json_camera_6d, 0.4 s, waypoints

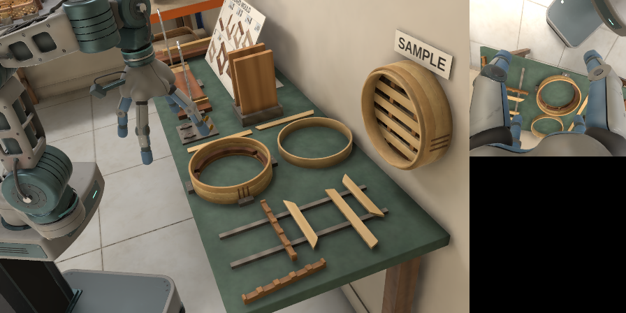R -155 -56 882, 15 79 59, 18 -61 77, 160, tips 0 -93 158, 93 0 158, 0 93 158, -93 0 158. Base. Camera 720, -15 -79 -59
{"arm": {"position": [-0.155, -0.056, 0.882], "rotation": [-0.971, 0.007, 0.238, 0.184, -0.613, 0.769], "gripper": 0.160, "thumb": [0.000, -0.093, 0.158], "index": [0.093, 0.000, 0.158], "middle": [0.000, 0.093, 0.158], "ring": [-0.093, 0.000, 0.158]}, "base": [0.000, 0.000, 0.000]}

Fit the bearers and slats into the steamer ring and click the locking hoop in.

{"arm": {"position": [-0.152, -0.055, 0.882], "rotation": [-0.972, 0.004, 0.235, 0.184, -0.612, 0.769], "gripper": 0.160, "thumb": [0.000, -0.093, 0.158], "index": [0.093, 0.000, 0.158], "middle": [0.000, 0.093, 0.158], "ring": [-0.093, 0.000, 0.158]}, "base": [0.086, 0.002, 0.049]}
